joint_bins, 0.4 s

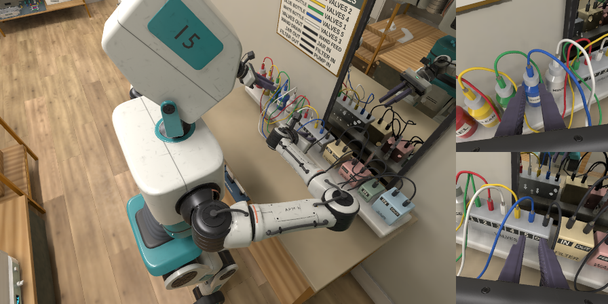R joints 84 21 -99 107 25 -73 90, 590 -1 143, 81 16 -57, 19 -98 0, 23. L joints 85 72 -94 106 59 -31 34, 620 315 174, 78 -25 -57, -30 -95 0, 23. Torso joints 332. Base. Camera -33 -473 942, 29 55 -78, 88 -48 -1

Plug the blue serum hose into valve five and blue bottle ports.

152 155 143 180 158 95 128 47 136 164 135 167 137 112 123 47 125 128 128 128
